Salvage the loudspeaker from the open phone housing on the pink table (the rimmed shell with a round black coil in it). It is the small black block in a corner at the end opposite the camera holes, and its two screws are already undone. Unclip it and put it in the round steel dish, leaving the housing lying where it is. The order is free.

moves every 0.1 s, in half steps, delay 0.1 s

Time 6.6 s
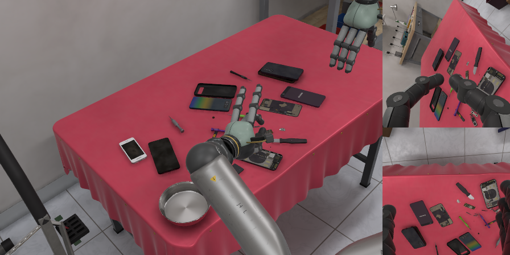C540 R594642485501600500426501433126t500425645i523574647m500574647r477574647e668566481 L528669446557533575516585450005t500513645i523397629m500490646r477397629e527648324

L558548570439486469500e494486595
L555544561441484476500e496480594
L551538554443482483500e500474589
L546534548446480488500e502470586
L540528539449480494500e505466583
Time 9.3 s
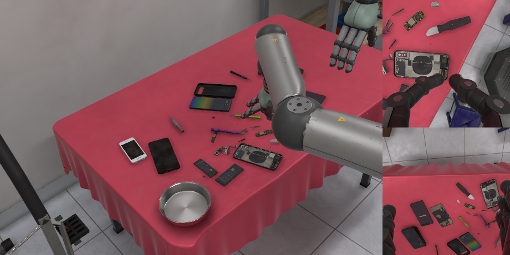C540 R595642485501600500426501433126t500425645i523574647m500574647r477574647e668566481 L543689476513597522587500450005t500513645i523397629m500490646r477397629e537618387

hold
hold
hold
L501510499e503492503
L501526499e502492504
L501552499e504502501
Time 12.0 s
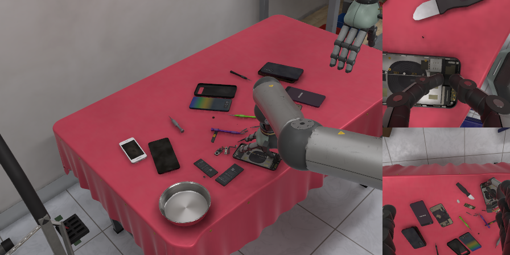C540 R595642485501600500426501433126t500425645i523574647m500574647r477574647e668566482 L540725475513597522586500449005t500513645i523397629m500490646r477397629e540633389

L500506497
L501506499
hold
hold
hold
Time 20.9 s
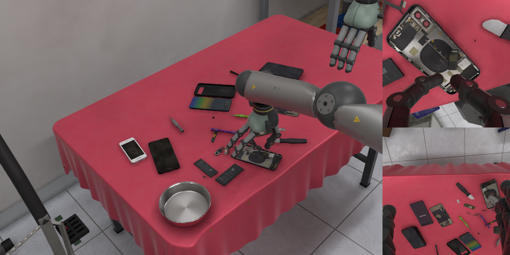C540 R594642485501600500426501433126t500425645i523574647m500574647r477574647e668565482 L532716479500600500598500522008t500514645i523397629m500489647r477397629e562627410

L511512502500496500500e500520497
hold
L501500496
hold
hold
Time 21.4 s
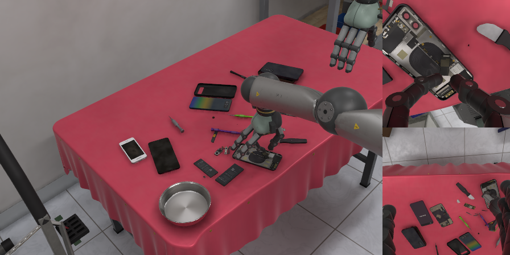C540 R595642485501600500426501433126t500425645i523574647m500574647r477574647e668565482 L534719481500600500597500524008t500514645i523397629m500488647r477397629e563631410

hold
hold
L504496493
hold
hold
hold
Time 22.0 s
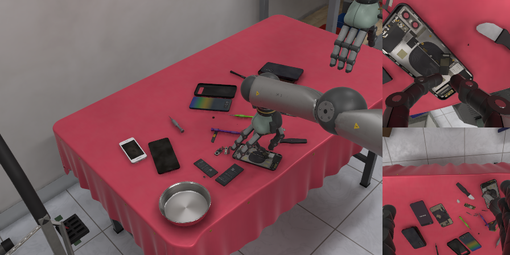C540 R595642485501600500426501433126t500425645i523574647m500574647r477574647e668566482 L534718480500600500597500524008t500514645i523397629m500488647r477397629e563631410

L493506502
L485514508501502499500e495528490
L490520502e495538487
L497518497e498532490
L501512496e501526493
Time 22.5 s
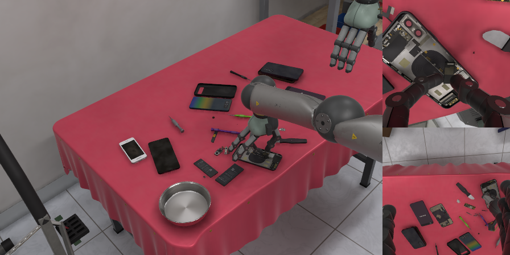C540 R595642485501600500426501433126t500425645i523574647m500574647r477574647e668566482 L531722482501600500597499523008t500514645i523397629m500488647r477397629e562635408

L503510494e503524494
L503510494e503522494
L501510496e504520496
hold
hold
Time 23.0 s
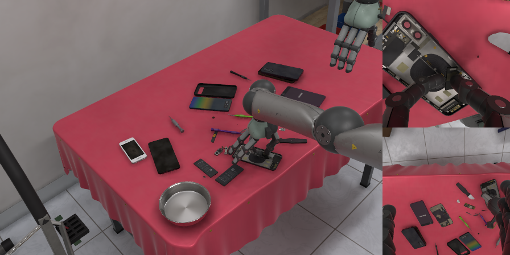C540 R595642485501600500426501433126t500425645i523574647m500574647r477574647e668565482 L531725482500600500597500523007t500514645i523397629m500489646r477397629e562641406

hold
Lt500499500m500500501
Lt500496500m500503501
hold
Lt500496500m500504500
L505504494t500496500m500504500
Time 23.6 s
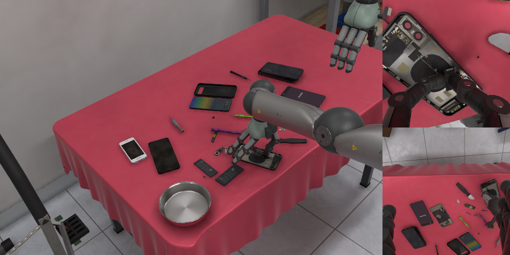C540 R595642485501600500426501433126t500425645i523574647m500574647r477574647e668566482 L531725482500600500597500523002t500511645i523397629m500491646r477397629e562641406

Lt500498500m500499500
Lt500493496i500503502m500511495r500503502
Lt500485492i500506505m500523487r500506505
Lt500479488i500506505m500531481r500506505
Li500506505r500506505
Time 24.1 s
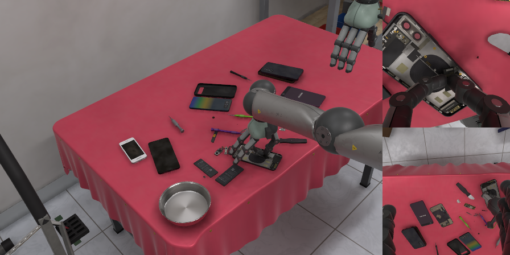C540 R595642485501600500426501433126t500425645i523574647m500574647r477574647e668566482 L531725482500600500597500523000t500510644i523401632m500496644r477401632e562641406

L503500494i500506505r500506505e503512497
L503498494i500507505r500507505e503518494
L503494494i500507504r500507504e501514496
L503490494i500507504r500507504
L504486496i500507504r500507504
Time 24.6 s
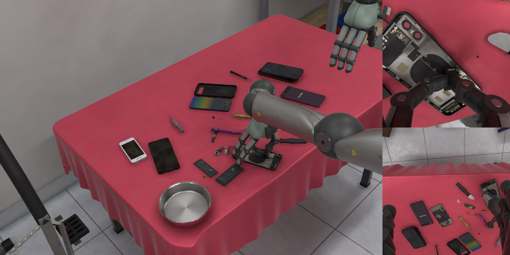C540 R595643485501600500426501433126t500425645i523574647m500574647r477574647e668566482 L531724482501600500597499523000t500510644i523411639m500496644r477411639e562644405

L504482496i500507504r500507504
L503478494i500507504r500507504
L501478496i500506503r500506503
L501482496
L504488496
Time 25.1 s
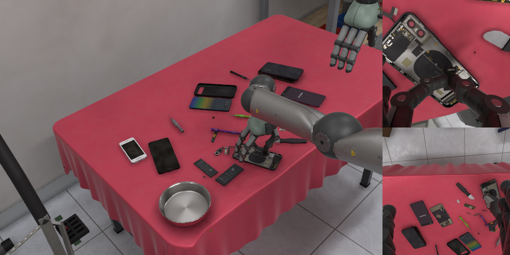C540 R595642485501600500426501433126t500425645i523574647m500574647r477574647e668566482 L531720482501600500597499523000t500510644i523421644m500496644r477421644e562643405

hold
hold
hold
L501482496
L500468494
L487468485501500501500
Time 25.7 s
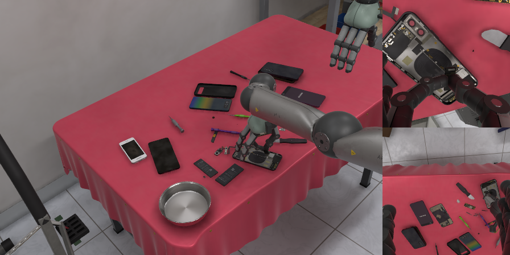C540 R595642485501600500426501433126t500425645i523574647m500574647r477574647e668566482 L531718482501600500597499523000t500510644i523422645m500496644r477422645e561642405

L472474472501498501500
L450476454501496501500
L434474442503494503500
L428478437503494503500
L426482435503492503500
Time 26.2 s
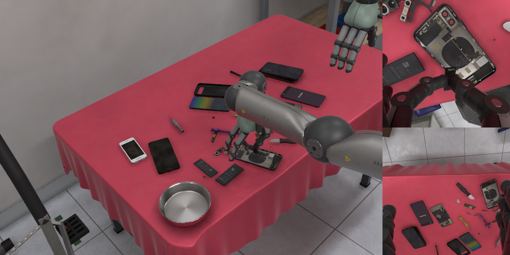C540 R595642485501600500426501433126t500425645i523574647m500574647r477574647e668566482 L521711474499600502597501526000t500510644i523422645m500496644r477422645e555643400

L426484435503492503500
L426486435502494504500e470512465
L426488438502494504500e479524464
L425492437503494503500e483530463
L425494437503494503500e478518461
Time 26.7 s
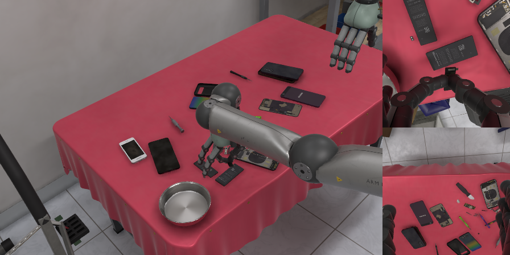C540 R595642485501600500426501433126t500425645i523574647m500574647r477574647e668566482 L500708458496600504595503532000t500510644i523422645m500496644r477422645e546646391

L426496435503494503500e470504459
L428498437502494504500e467494459
L429500438502494504500e468492458
L426504438503494506500e468490458
L431508442504494504500
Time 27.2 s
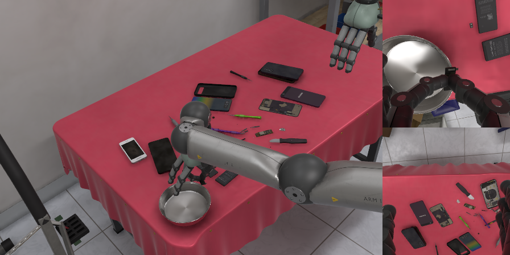C540 R594642485501600500426501433126t500425645i523574647m500574647r477574647e668565482 L479708441493600506593504537000t500510644i523422645m500496644r477422645e539647380

L441512449503494503500
L454512461503496503500
L472510474
L485504484500498503500
L497500492
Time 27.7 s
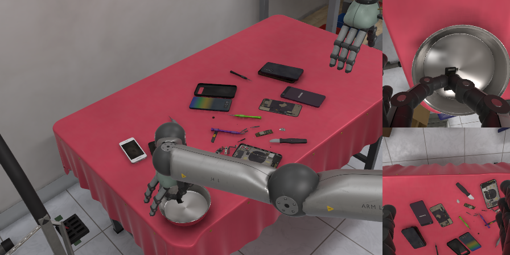C540 R594642485501600500426501433126t500425645i523574647m500574647r477574647e668566482 L464711430491599509591505541000t500510644i523422645m500496644r477422645e533645372

hold
hold
L504498498
hold
L508504497
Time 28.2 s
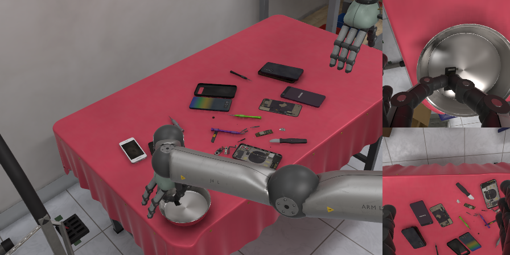C540 R594642485501600500426501433126t500425645i523574647m500574647r477574647e668566482 L463712429490599508591506541000t500510645i523422645m500496644r477422645e533645371

L514518494
L515530492
L510536495
L507530498
L506520497
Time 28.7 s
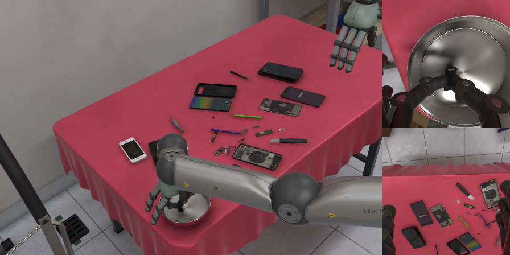C540 R594642485501600500426501433126t500425645i523574647m500574647r477574647e668566482 L464719428490599508591506541000t500510645i523422645m500496644r477422645e534649370

L504508498
L504502498
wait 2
Lm500527483
L504498498t500485492i500494497m500519489r500494497
Lt500497497i500485491m500502498r500485491
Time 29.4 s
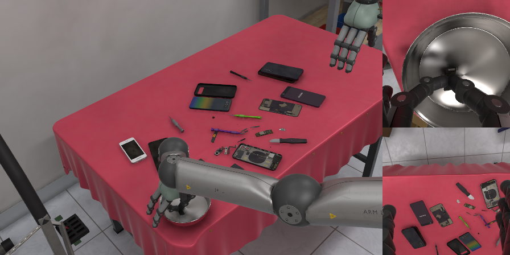C540 R595642485501600500426501433126t500425645i523574647m500574647r477574647e668566482 L465721428490599508591506541000t500510644i523422645m500496644r477422645e535650370

Lt500506500i500482489m500490502r500482489
Lt500508501i500482488m500488503r500482488
Li500488491m500489503r500488491
Lt500504501m500495502
Lm500499500
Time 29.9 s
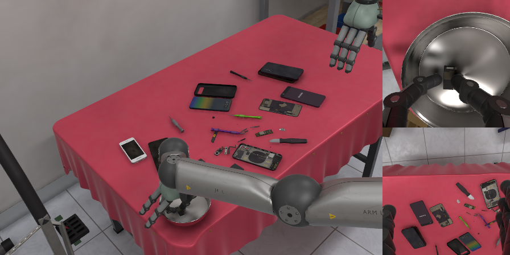C540 R594642485501600500426501433126t500425645i523574647m500574647r477574647e668566481 L465721428490599508591506541012t500516645i523400631m500486646r477400631e535650370

hold
hold
L504494498
L504492498
L504486498
L504470498
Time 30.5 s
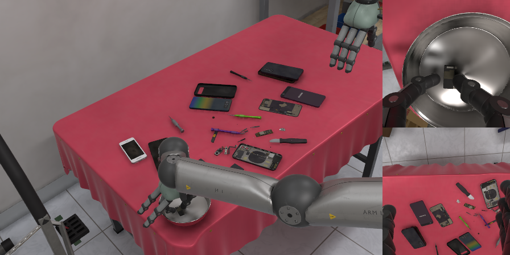C540 R594642485501600500426501433126t500425645i523574647m500574647r477574647e668566481 L465721428490599508591506541015t500517645i523397629m500485646r477397629e535650370

L503450500t500502500m500498500
L503430500t500505500m500494500
L504420498t500505500
L504428498t500504500
L506448500
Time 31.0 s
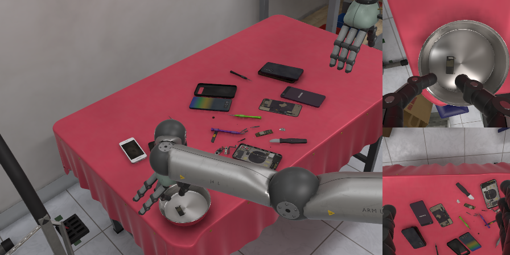C540 R594642485501600500426501433126t500425645i523574647m500574647r477574647e668566482 L464705428489599509591506542023t500521645i523397629m500480646r477397629e533646371

L506470500
hold
hold
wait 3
L506496500
L507496501
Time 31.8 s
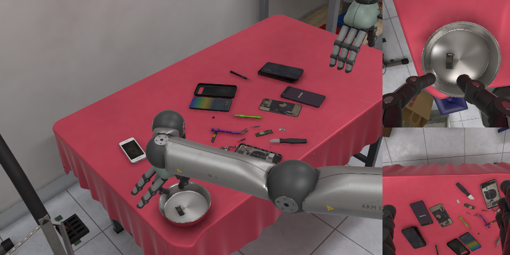C540 R594642485501600500426501433126t500425645i523574647m500574647r477574647e668566481 L465700428490599508591506541026t500523645i523397629m500479646r477397629e533643372

hold
hold
hold
hold
hold
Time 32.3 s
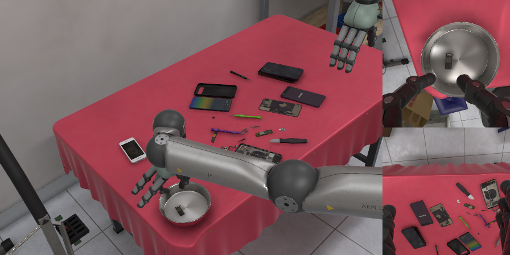C540 R594642485501600500426501433126t500425645i523574647m500574647r477574647e668566482 L465700428490599508591506541026t500523645i523397629m500479646r477397629e533643372

hold
hold
hold
hold
hold
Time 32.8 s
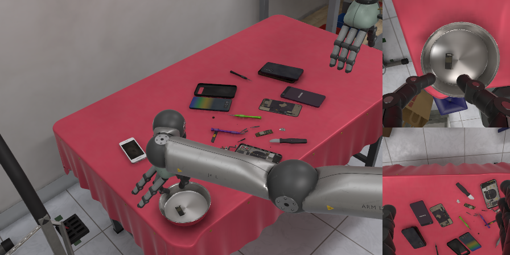C540 R594642485501600500426501433126t500425645i523574647m500574647r477574647e668566482 L465700428490599508591506541026t500523645i523397629m500479646r477397629e533643372

done
